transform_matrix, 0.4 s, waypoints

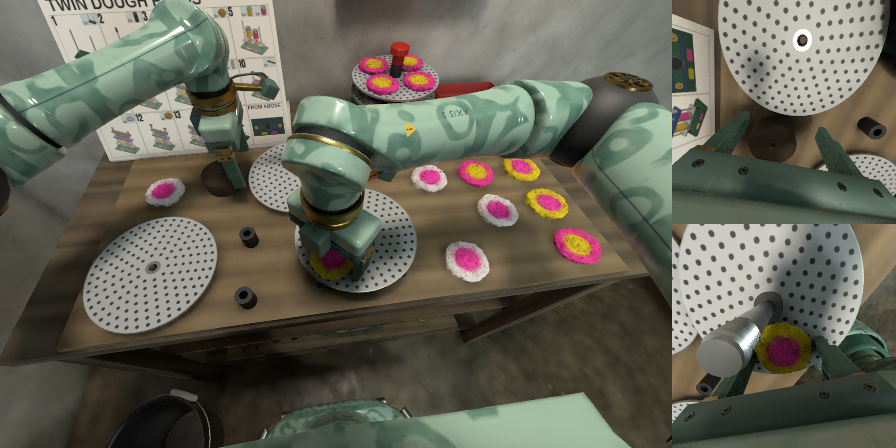R 391 -27 63, 0 0 -100, -70 -71 0, 84. L 608 129 70, 0 0 -100, -100 -1 0, 92. Base. Head -7 56. Camera 206 -9 430, 55 -7 -83, -12 -99 0
right matrix: 0.714 -0.700 0.001 0.391 -0.700 -0.714 0.001 -0.027 0.000 -0.001 -1.000 0.063; gripper: 0.084
left matrix: 0.009 -1.000 0.000 0.608 -1.000 -0.009 0.001 0.129 -0.001 0.000 -1.000 0.070; gripper: 0.092
base: 0.000 0.000 0.000
head: -0.121 0.981

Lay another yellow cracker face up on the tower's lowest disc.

right matrix: 0.712 -0.702 -0.002 0.391 -0.702 -0.712 0.004 -0.027 -0.004 -0.002 -1.000 0.070
left matrix: 0.004 -1.000 0.002 0.608 -1.000 -0.004 -0.005 0.129 0.005 -0.002 -1.000 0.070
